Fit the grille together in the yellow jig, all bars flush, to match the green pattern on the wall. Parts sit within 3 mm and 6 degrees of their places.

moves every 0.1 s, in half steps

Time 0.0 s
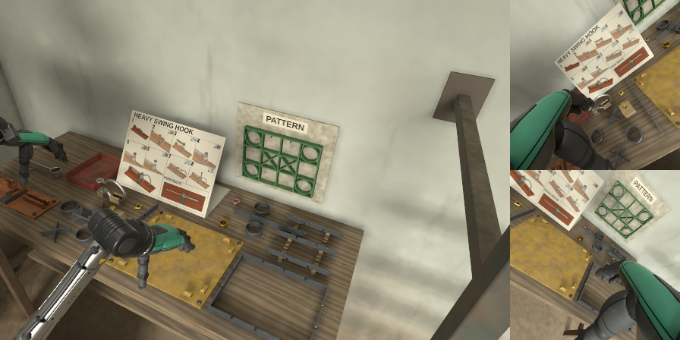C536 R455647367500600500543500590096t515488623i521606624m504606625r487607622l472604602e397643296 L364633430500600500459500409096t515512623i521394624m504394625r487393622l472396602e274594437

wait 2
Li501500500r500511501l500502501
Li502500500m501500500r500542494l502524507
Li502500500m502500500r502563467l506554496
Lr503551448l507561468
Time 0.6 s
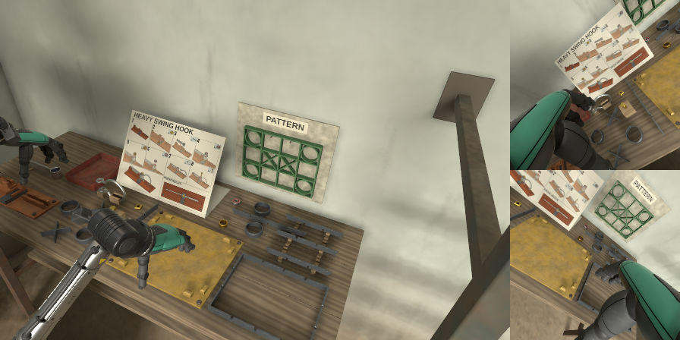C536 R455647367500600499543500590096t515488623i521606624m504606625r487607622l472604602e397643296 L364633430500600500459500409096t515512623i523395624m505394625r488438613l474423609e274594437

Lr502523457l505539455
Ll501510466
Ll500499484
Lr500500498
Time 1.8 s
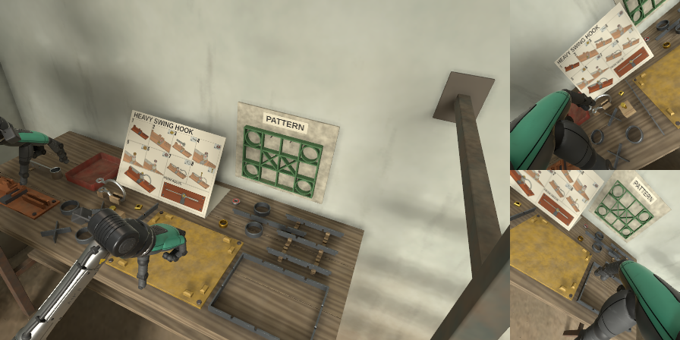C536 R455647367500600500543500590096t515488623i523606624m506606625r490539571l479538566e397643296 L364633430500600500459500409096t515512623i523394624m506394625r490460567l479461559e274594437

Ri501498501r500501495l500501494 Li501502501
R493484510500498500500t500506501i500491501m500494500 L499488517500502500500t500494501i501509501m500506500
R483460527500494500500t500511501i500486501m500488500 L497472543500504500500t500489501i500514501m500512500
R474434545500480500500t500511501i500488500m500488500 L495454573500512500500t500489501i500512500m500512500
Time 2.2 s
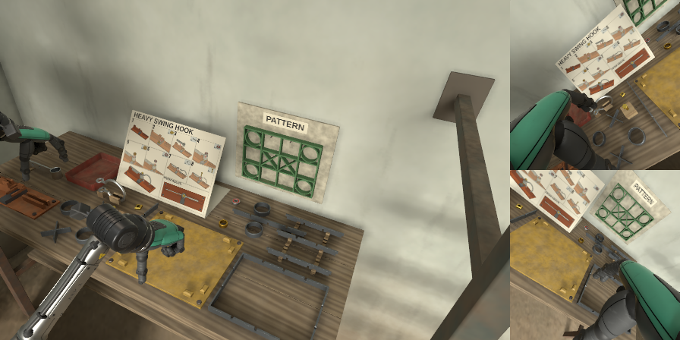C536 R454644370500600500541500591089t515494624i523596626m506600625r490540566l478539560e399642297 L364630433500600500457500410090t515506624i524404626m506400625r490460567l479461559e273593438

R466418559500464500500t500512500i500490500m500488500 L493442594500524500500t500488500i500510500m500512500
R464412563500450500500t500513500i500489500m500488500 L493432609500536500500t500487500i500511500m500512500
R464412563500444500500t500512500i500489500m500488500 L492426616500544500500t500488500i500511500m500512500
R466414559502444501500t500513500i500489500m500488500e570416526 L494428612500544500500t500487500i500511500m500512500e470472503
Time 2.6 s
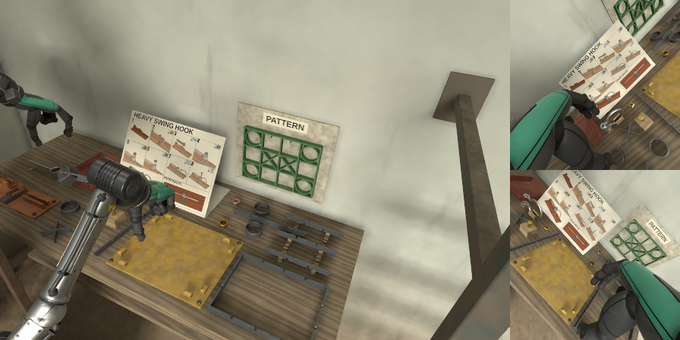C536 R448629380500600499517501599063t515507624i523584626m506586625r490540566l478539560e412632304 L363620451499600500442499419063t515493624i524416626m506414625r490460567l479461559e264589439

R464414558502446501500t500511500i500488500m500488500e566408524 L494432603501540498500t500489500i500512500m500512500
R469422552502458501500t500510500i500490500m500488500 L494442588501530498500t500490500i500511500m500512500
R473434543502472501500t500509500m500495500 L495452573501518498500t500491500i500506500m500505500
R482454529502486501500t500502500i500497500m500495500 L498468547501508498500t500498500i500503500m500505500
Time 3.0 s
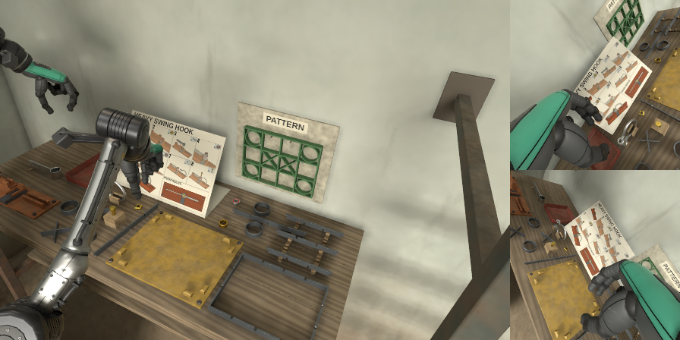C536 R441612392501600499483501598033t515522624i523569626m506571625r490540566l478539560e423615310 L361606472500600500423499437034t515478624i524431626m506429625r490460567l479461559e264584439

R491478515502494501500t500503500 L499486522t500497500
Ri500498499m500498499l501500499 L501498503500502500500i500502499r500500499
Rt501508499i500496499m500496499r500500498l501500498 Lt500492499i499504499m500504499r500500498l500500499
Rt500501500i500499500m500499500r501500500l501500500 L501498498500500500500t500498500i500501500m500501500r500500499l500500501
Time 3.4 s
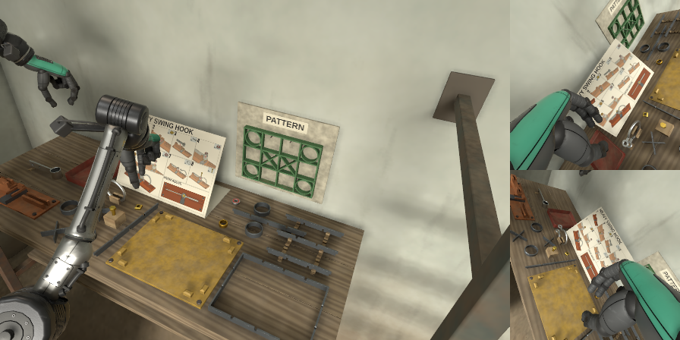C536 R440609394500600499480501598028t515524624i523567625m506568625r490540566l479539560e424613312 L361604475500600500422500438029t515476624i524433625m506432625r490460566l479461559e265584439

Ri500502500m500501500r500500501 Li500498500m500499500l500500501
Rt499498500r500500501l500500501 Lr500500501l500500501
R499498502m500501500
Lt500501500
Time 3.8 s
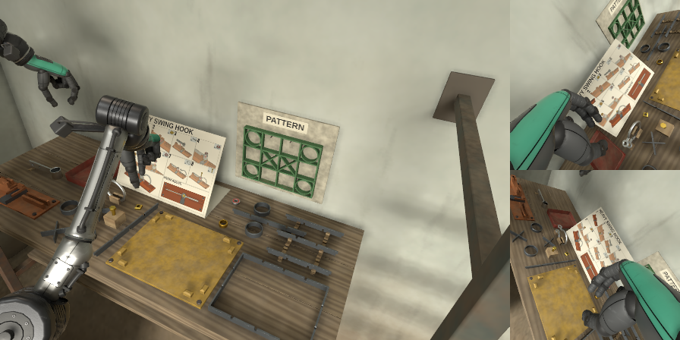C536 R440609394500600500480500598028t515525624i523568625m506569625r490540566l479539560e424613312 L361604475500600500422500438027t515474624i524432625m506432625r490460566l479461560e265583439

hold
hold
hold
B501495501
B502488503
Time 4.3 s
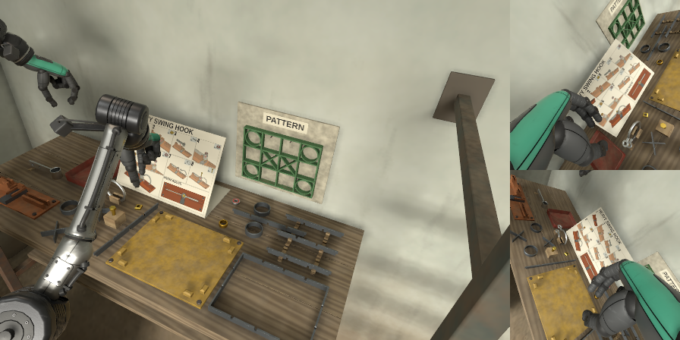C536 R440608395501600500480501598028t515525624i523569625m506568625r490540566l479539560e425613312 L361604475500600500422500438028t515475624i524432625m506431625r490460566l478461560e265583439

B504479506
B506472507
B508464509
B509457511
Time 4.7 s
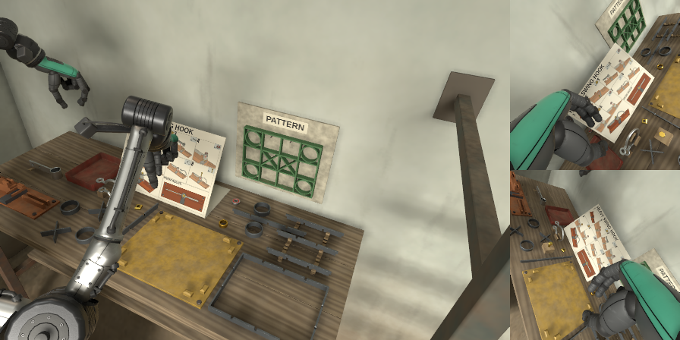C536 R451609394500600500478500597028t515525624i523569625m506568625r490540566l479539560e436613312 L371604473500600500423500436028t515475624i524432625m506431625r490460566l478461560e274584436

B510450513
B511445515
B512441516
B513437517
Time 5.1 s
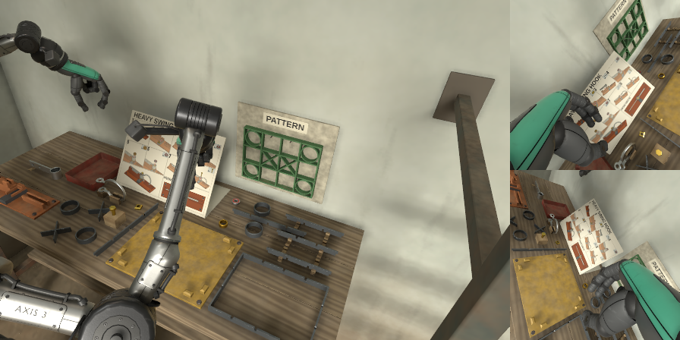C536 R471609395500600500474500596028t515525624i523569625m506568625r490540566l479539560e458613312 L387604470500600500426500433028t515475624i524432625m506431625r490460566l478461560e291584430

B514434517
B514433517
B514434517
B514435517
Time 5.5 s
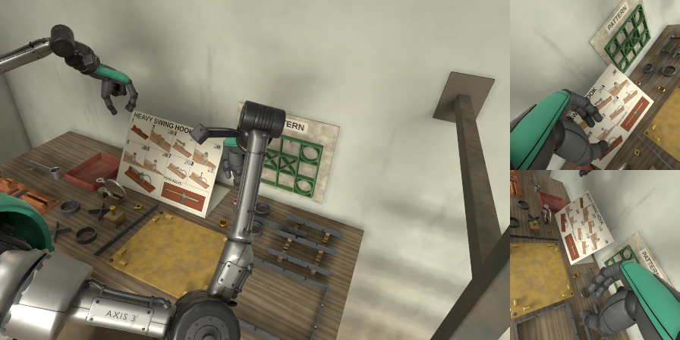C536 R495609397500600500469500595028t515525624i523569625m506568625r490540566l479539560e485613313 L408604468500600500429500429028t515475624i524432625m506431625r490460566l478461560e313584423

R496498500 B513437516
B512440515
B511445514
B511450513
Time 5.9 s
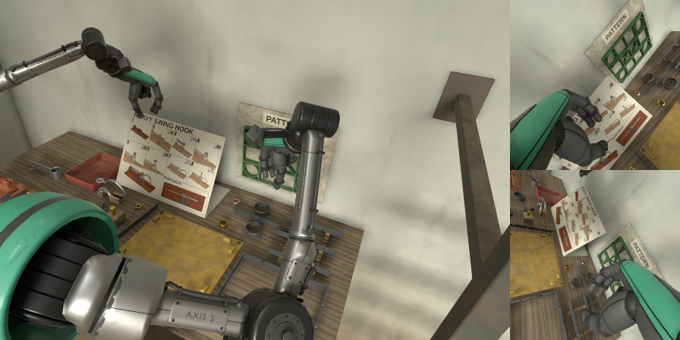C536 R516609400500600500465500594028t515525624i523569625m506568625r490540566l479539560e511613316 L426604467500600500432500426028t515475624i524432625m506431625r490460566l478461560e334583418

B509457512
B508463510
B506471508
B504479505
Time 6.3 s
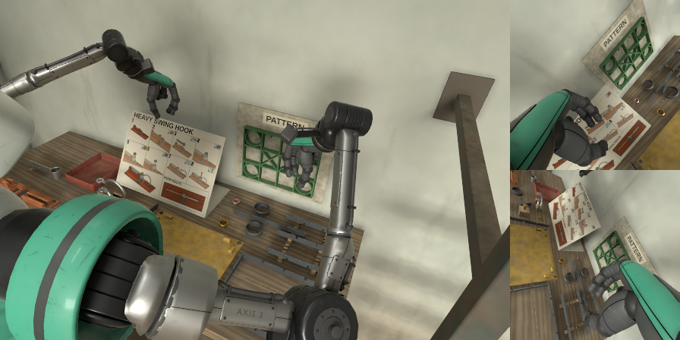C536 R528609402500600500463500593028t515525624i523569625m506568625r490540566l479539560e527613318 L436604467500600500434500425028t515475624i524432625m506431625r490460566l478461560e347583415

B502488503
hold
hold
hold
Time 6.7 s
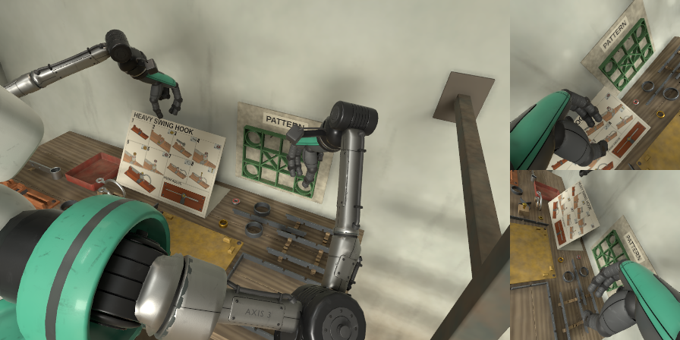C536 R530609402500600500462500593028t515525624i523569625m506568625r490540566l479539560e530613319 L438604467500600500435500424028t515475624i524432625m506431625r490460566l478461560e350583414

hold
hold
hold
hold
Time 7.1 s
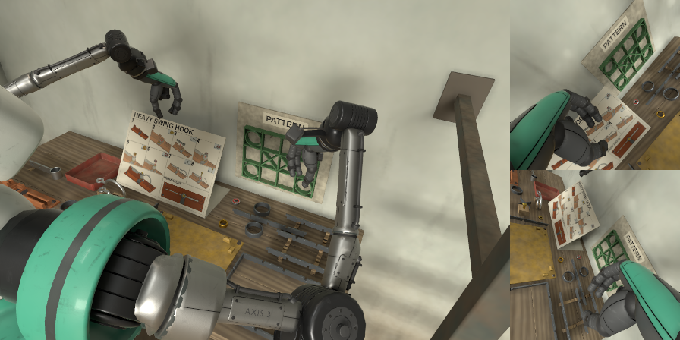C536 R530609402500600500462500593028t515525624i523569625m506568625r490540566l479539560e530613319 L438604467500600500435500424028t515475624i524432625m506431625r490460566l478461560e350583414

hold
hold
R498500499
R500506500e500506500 L500506500e504516502
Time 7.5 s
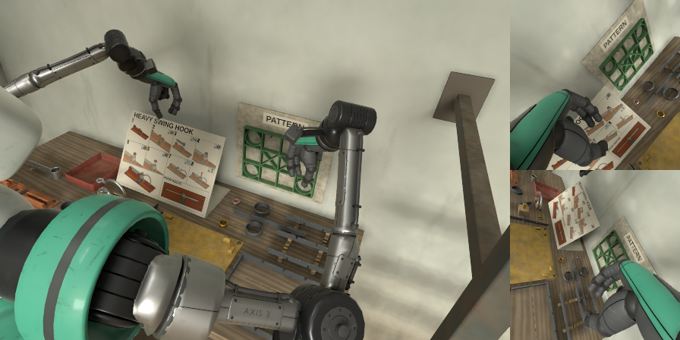C536 R530609402500600500462500593028t515525624i523569625m506568625r490540566l479539560e530613319 L438604467500600500435500424028t515475624i524432625m506431625r490460566l478461560e350583414

R502516501e502516501 L502516501e505534503
R502528501e502526501 L502530501e506548505
R500536500e502536501 L500536500e506556505
R500542500e503540499 L499542502e506560507
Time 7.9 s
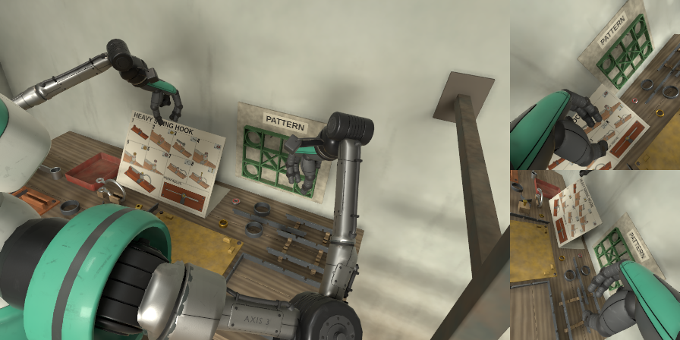C536 R530614403500600500462500593028t515525624i523569625m506568625r490540566l479539560e530618318 L438609467500600500435500424028t515475624i524432625m506431625r490460566l478461560e351592415

R500550500e503548499 L499552502e506568507
R500556500e502552501 L500558500e505570509
R500552500e501552503 L500552500e503566508
R500548500e503548504 L500546500e503560508
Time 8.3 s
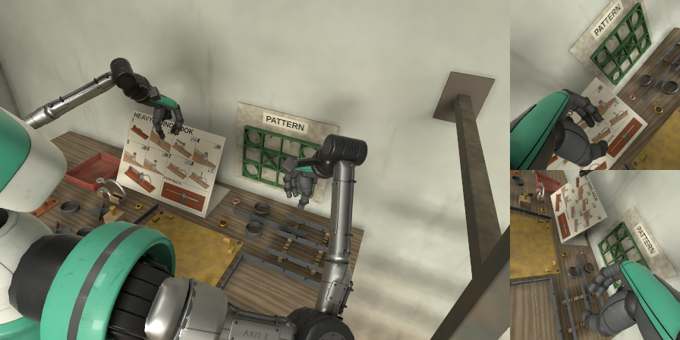C536 R530626403500600500462500593028t515525624i523569625m506568625r490540566l479539560e530629318 L438622468500600500435500424028t515475624i524432625m506431625r490460566l478461560e351606417

R500544500e503546504 L500542500e505556509
R500540500497500501500e504544506 L500542500498500499500e504554511
R500542500e504544506 L500542500e504556511
R500546500e503548504 L500544500e504558511
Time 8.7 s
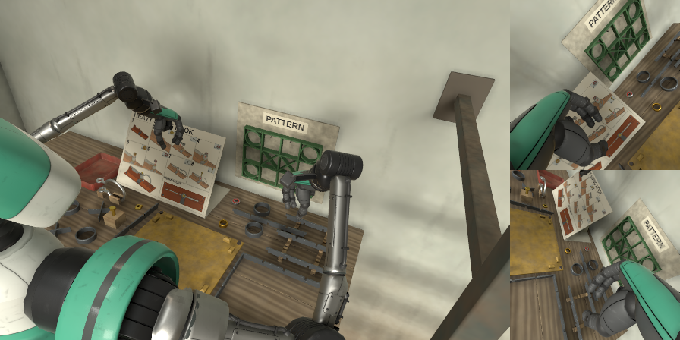C536 R530635403500600498462501593028t515525624i523569625m506568625r490540566l479539560e531638319 L438631468500600499435499424028t515475624i524432625m506431625r490460566l478461560e352617419

R500544500e501550503 L500544500e504558511
R500540500e502548505 L500542500e504554511
R500540500e502546505 L500542500499500502500e503552512
R498546499e503550504 L500544500e503556512
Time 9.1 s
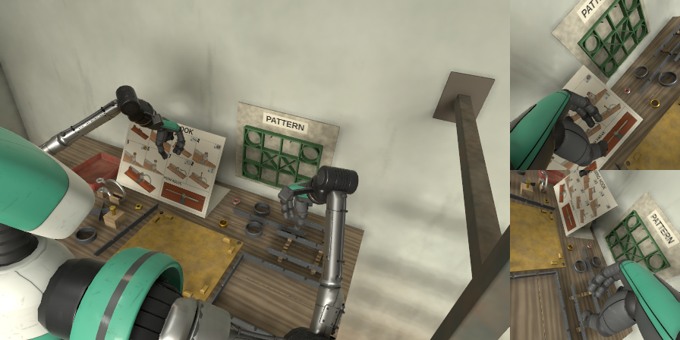C536 R530644403500600499462501593028t515525624i523569625m506568625r490540566l479539560e531648320 L438640468500600499435499424028t515475624i524432625m506431625r490460566l478461560e353629421

R500546500e502552505 L500544500e503558512
R500542500e503550508 L500542500e503558512
R500542500e503550508 L500542500e503558512
R500546500e501552507 L498546499e502560514
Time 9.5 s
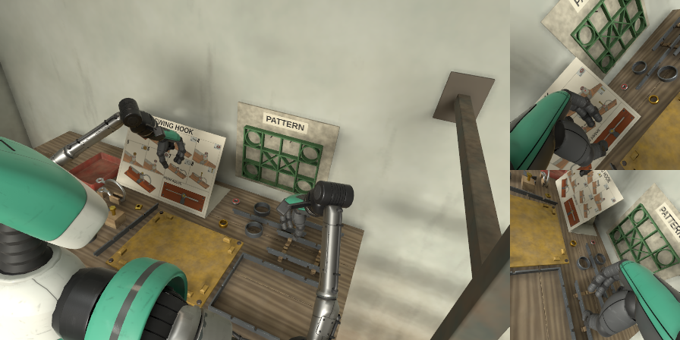C536 R530653403500600499462501593028t515525624i523569625m506568625r490540566l479539560e531658321 L438649468500600499435499424028t515475624i524432625m506431625r490460566l478461560e353640423

R500544500e503552508 L500544500e502558514
R500542500e505552509 L500542500e504558515
R500544500e504554511 L500544500e506562516
R498546499e502558510 L500546500e506564516
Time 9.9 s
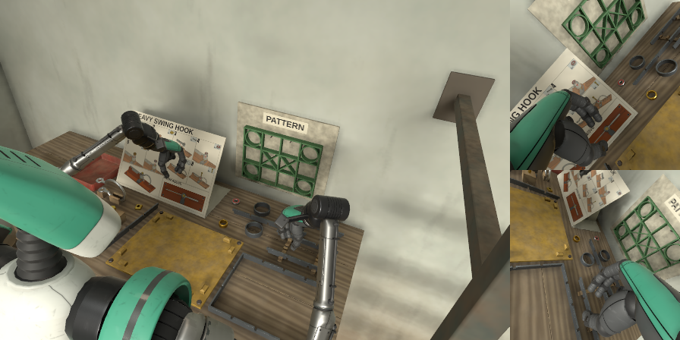C536 R530661403500600499462501593028t515525624i523569625m506568625r490540566l479539560e532669323 L438657468500600499435499424028t515475624i524432625m506431625r490460566l478461560e354653427

R498544499e501556512 L500544500e506562516
R500542500e504554511 L499540497e508560517
R501542498e503554512 L499540497e508562517
R501540498e503554512 L498540499e509562518
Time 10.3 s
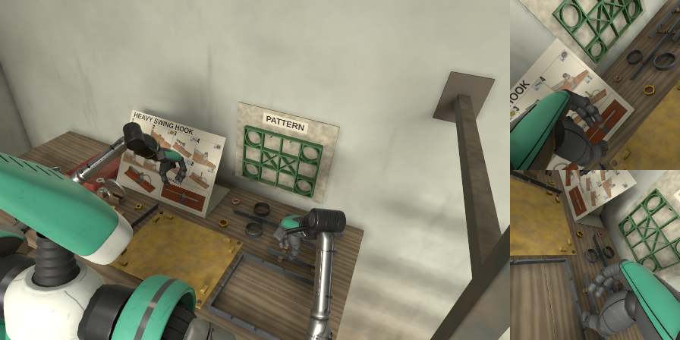C536 R530671403500600499462501593028t515525624i523569625m506568625r490540566l479539560e532681325 L438667468500600499435499424028t515475624i524432625m506431625r490460566l478461560e355665430

R499536497500500500500e505552513 L500536500e511558519
R499528497e509546513 L501526498501500498500e513554519
R499520497501500498500e507536512 L499518497e514544518
R499510497e506520507 L499506497502500501500e511528510
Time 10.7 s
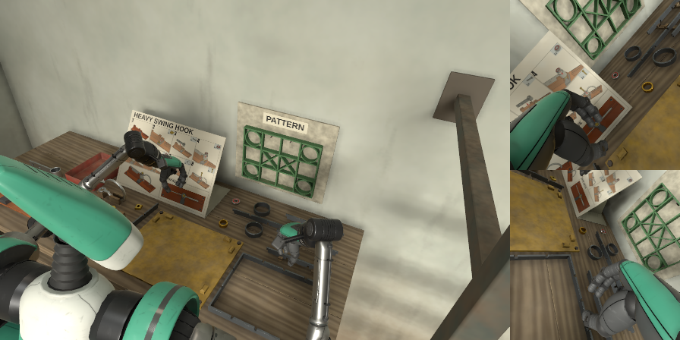C536 R530676403500600499462501593028t515525624i523569625m506568625r490540566l479539560e534690328 L438671467500600499435500424028t515475624i524432625m506431625r490460566l478461560e358676434

R499500497 L499498497502500501500e507510503
hold
hold
hold
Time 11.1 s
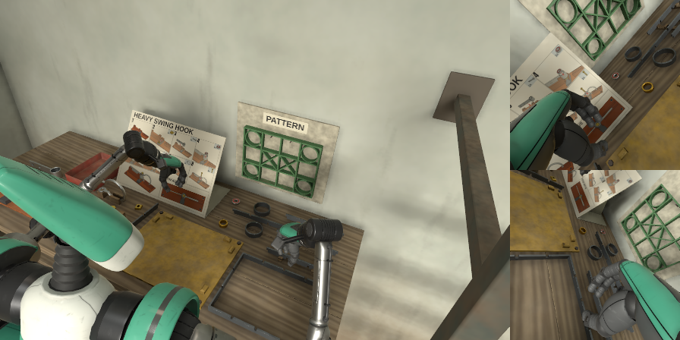C536 R530676402501600500462501593028t515525624i523569625m506568625r490540566l479539560e534690328 L438671467500600500435500424028t515475624i524432625m506431625r490460566l478461560e359677434

hold
R517510483500498500500e495506482
R532518464500492500500e492506465
R544526452500476500500e492504456
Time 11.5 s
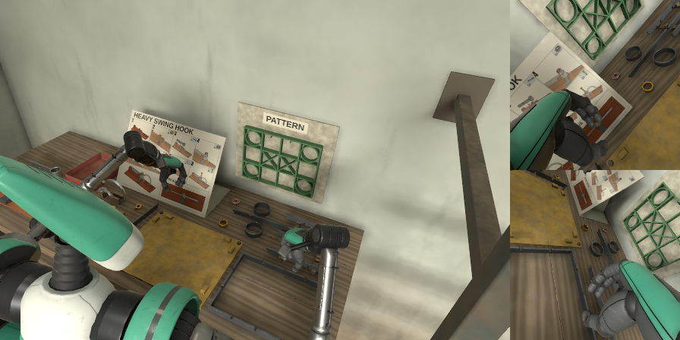C536 R534678398500600500459500591028t515525624i523569625m506568625r490540566l479539560e533691325 L438671467500600500435500424028t515475624i524432625m506431625r490460566l478461560e359677434

R548530450500460500500e495494460
R546530453499452502500e499484464
R545528457499450502500e503474466
R541528460500450500500e506468469
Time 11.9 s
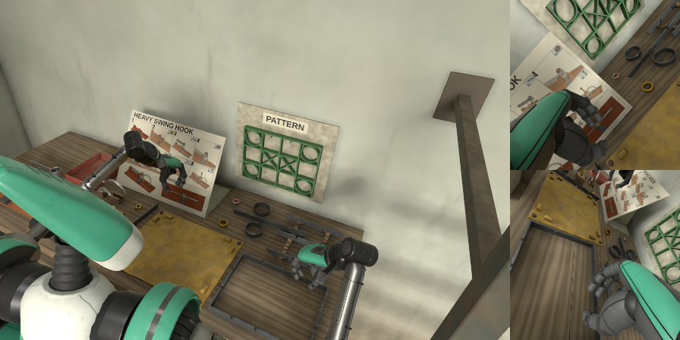C536 R543684389499600500431499573028t515525624i523569625m506568625r490540566l479539560e533689317 L438671467500600500435500424028t515475624i524432625m506431625r490460566l478461560e359677434

R541528460500452500500e506466474
R540532457500452500500e506464478
R539536459500454500500e505466480
R533544467498464499500e501478483
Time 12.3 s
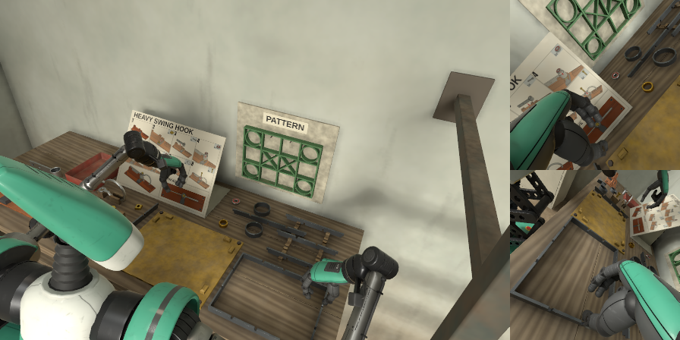C536 R551691380499600501412499547028t515525624i523569625m506568625r490540566l479539560e534682312 L438671467500600500435500424028t515475624i524432625m506431625r490460566l478461560e359677434

R524544476498476499500e499492488
R512528488e497500492
R503510495500496500500
hold
R500500500
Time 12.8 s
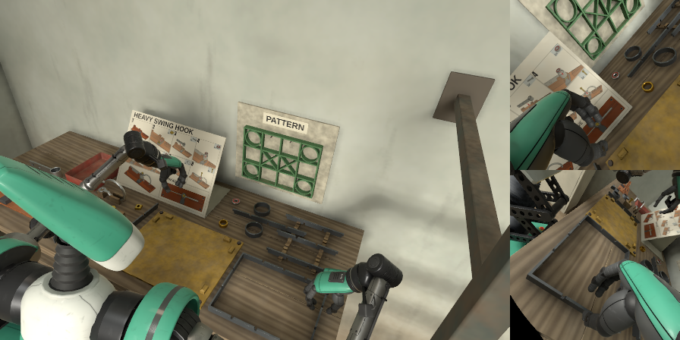C536 R553696378499600500408499540028t515525624i523569625m506568625r490540566l479539560e534681311 L438671467500600500435500424028t515475624i524432625m506431625r490460566l478461560e359677434

hold
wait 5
R501500498 L504500497500502500500
L520500485502512501500
L551502462502532501500e516484503
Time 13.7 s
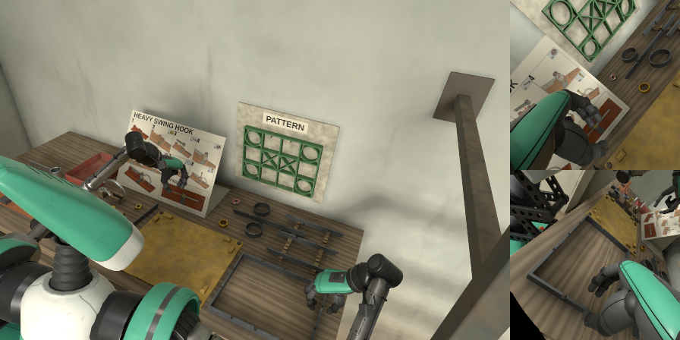C536 R553696378499600500409499540028t515525624i523569625m506568625r490540566l479539560e534681311 L440671465500600500431500428028t515475624i524432625m506431625r490460566l478461560e360677434

R500500500 L585504432503552504500e526468506
L612508402505570504500e537454506
L626516373505582504500e547446504
L626528354501588503500e551436500
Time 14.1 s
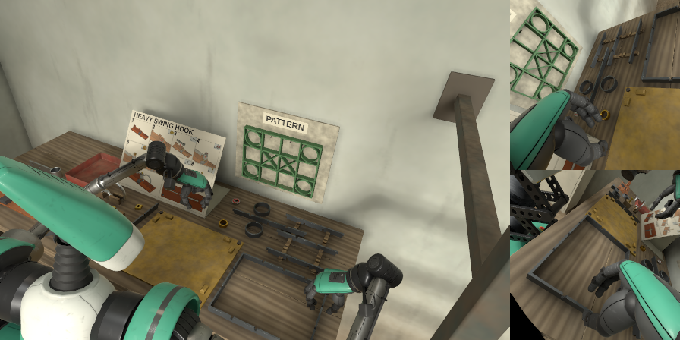C536 R554696378499600500409499540028t515525624i523569625m506568625r490540566l479539560e534681311 L463674445497600504405498470029t515475624i524431625m506431625r490460566l478461560e367669435

L614540346497588501500e554432494
L597548351496582500500e552430489
L577554364494570499500e549432485
L561554389492554498500e542434482
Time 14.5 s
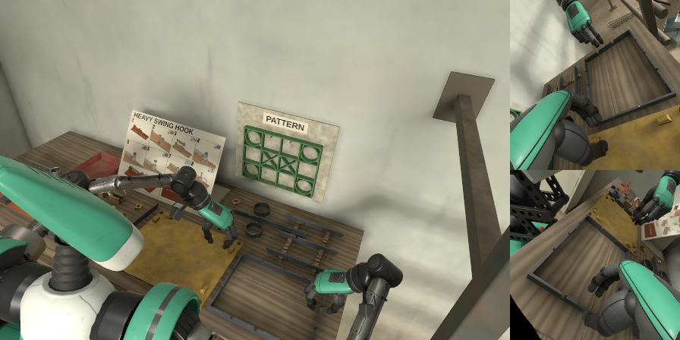C536 R554696378499600500409499540028t515525624i523569625m506568625r490540566l479539560e534681311 L482684417497600503403497522029t515475624i524431625m506431625r490460566l478461560e378654433

L547552418493540497500e538442480
L536544446495528496500e529452480
L524534467495516496500e523464484
L514522484497508496500e511476490
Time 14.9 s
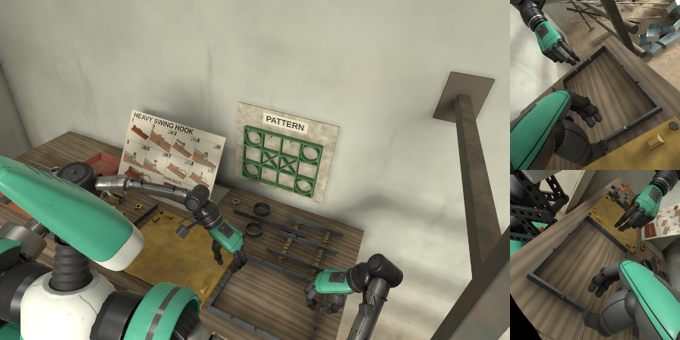C536 R554696378499600500409499540028t515525624i523569625m506568625r490540566l479539560e534681311 L489692406499600500408499539029t515475624i524431625m506431625r490460566l478461560e385644429

L507512494e504490495
Le501496498
hold
hold
hold
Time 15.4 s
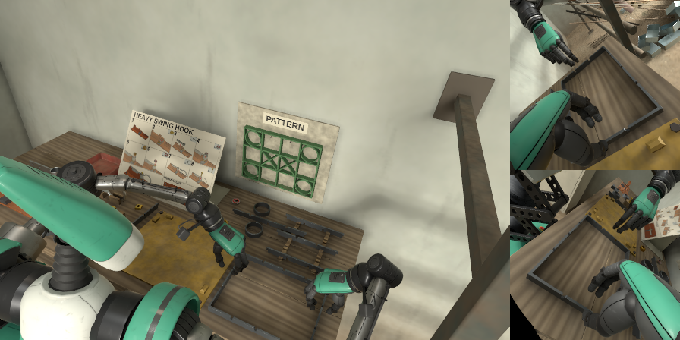C536 R554696378499600500409499540028t515525624i523569625m506568625r490540566l479539560e534681311 L489693406500600500408500540029t515475624i524431625m506431625r490460566l478461560e386643428

R500518496501500498500t500503500i500498500m500497500e496502489 L498518499t500496500i500502500m500503500
R500536491501502498500t500504500i500497500m500496500e491504478 L496538498t500495500i500503500m500505500
R500546491t500504500m500496500e490502475 L496552498t500495500i500503500
R500542496t500504500i500497500m500496500e492498479 L498548499t500496500i500503500m500505500
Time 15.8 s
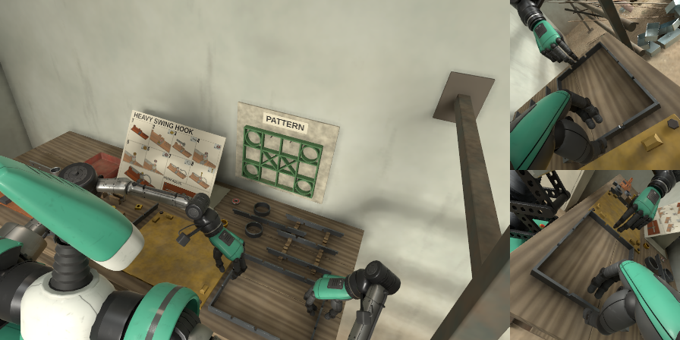C536 R554701377500600500409500541022t515528624i523566625m506565625r490540566l479539560e532682308 L489698406500600500408500540022t515471624i524434625m506435625r490460566l478461560e385645429

R499534497t500503500i500497500m500496500e495498487 L498538499t500496500i500503500m500505500
R498522499t500503500i500497500m500496500 L498524499t500496500i500503500m500505500
R500508500t500503500i500497500m500496500 L498510499t500496500i500503500m500505500
R498504499t500503500i500497500m500496500 Lt500496500i500504500m500505500
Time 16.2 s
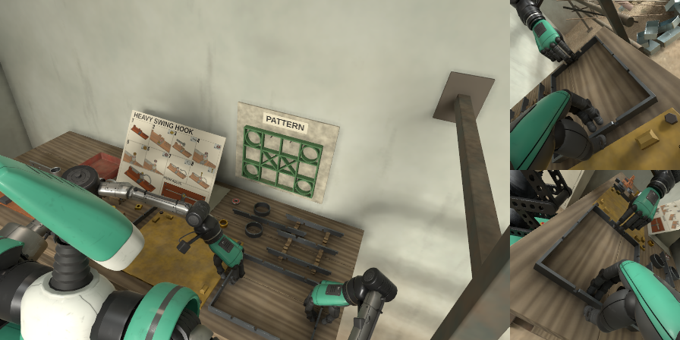C536 R554707377500600500409500541014t515532624i523563625m506561625r490540566l479539560e531682306 L489704406500600500408500540013t515466624i524437625m506441625r490460566l478461560e386648430

R500500500t500503500i500497500m500496500 Lt500496500m500505500
Rt500503500i500496500m500496500 Lt500496500i500504500m500505500
Rt500503500m500498500 Lt500495500i500504501m500501500
Rt500504500i500496500m500500499 Lt500500499i500504500
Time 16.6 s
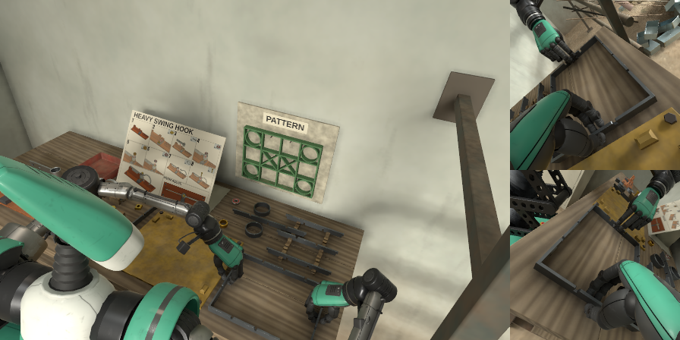C536 R554707376500600500409500541006t515536624i523558625m506557626r490540566l479539560e531682306 L489705406500600500408500540004t515462625i524442625m506445626r490460566l478461560e385648430

Ri500496500m500501499 Li500505500
Rt500504500i500496500 Lt500501500i500506500
Rt500504500i500501500 Lt500496499i500502499m500503498
Rt500501500i500499499 Lt501485495i498506496m500508496r500499498l501500498
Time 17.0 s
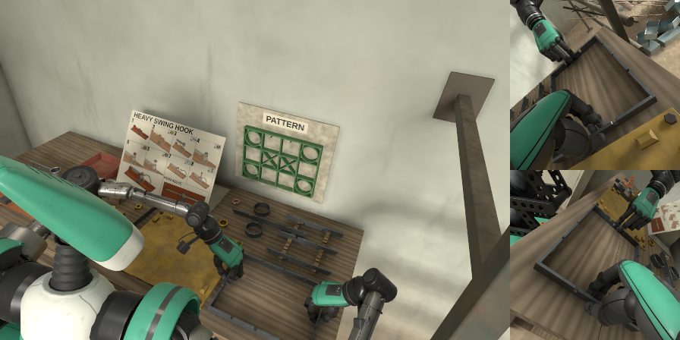C536 R554707376500600500409500541003t515540624i524557626m506558625r490540566l479539560e531682306 L489705406500600500408500540003t515463624i524446626m506445626r490460566l478461560e386648430

Rt501508497i499494498m500496499r500500499l500500499 Lt502476490i497510494m499512494r500500497l501500497
Rt502517492i498488496m500491496r500500497l500500497 L500498500t503474488i497512494m499513493r500500497
Rt503524488i497485494m499488494l501500497 Lt503475489r500500497l501500497
Rr500500497 Lt503476489r500500497
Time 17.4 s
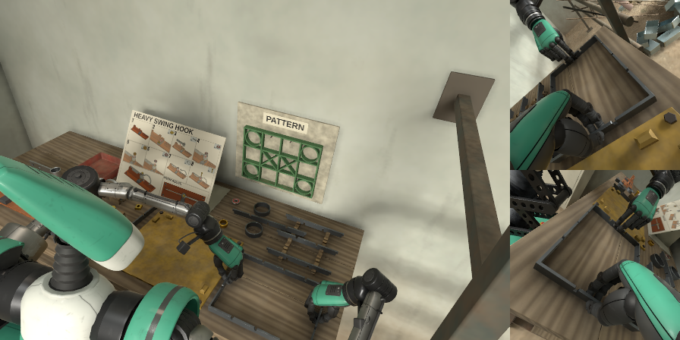C536 R554707377500600500409500541000t516541624i524556625m507556624r490540564l479539558e531682306 L489705406500600500408500540000t515460624i523446625m506446625r490460563l479461557e385648430

Rm499490495r500500497l501501497 Lr500500497l501500498
Rr500500497 L500494500r500500497l500500498
Rr500500497l500500498
Rr500500497l500500498 Li498511495r500499497l500500498
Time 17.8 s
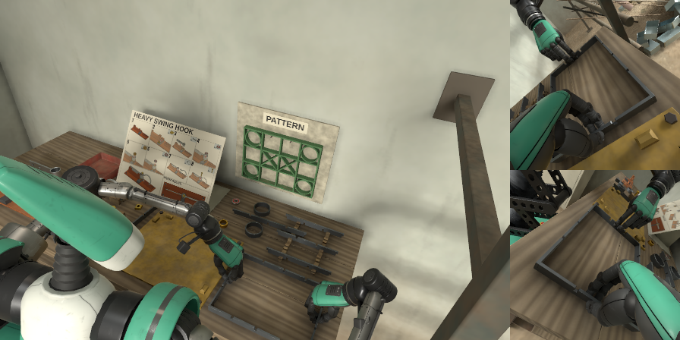C536 R554707377500600500409500541000t516541623i524556625m506556624r490540560l479540555e531682306 L489705406500600500408500540000t515460624i523446625m506446625r490460559l479461554e385648430

hold
Rr500501497l500501498
Li497511496r500499499l500499499
R497484501 L498484499
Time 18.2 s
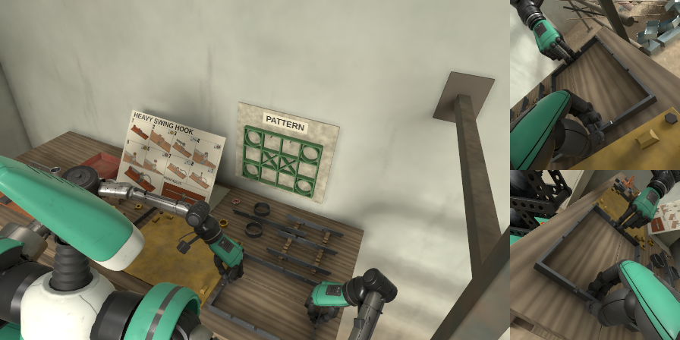C536 R554707377500600500409500541000t516541623i524556625m506556624r490541557l479541552e531682306 L489705406500600500408500540000t515460624i524446625m506446625r490459557l479461552e385648430

R493460501r499501499l500501499 L495458502
R475440510 L476440513i498511495r499499499l500499499
R443440526 L445438527e444474511
R417452541r500502499 L418452543e416484518
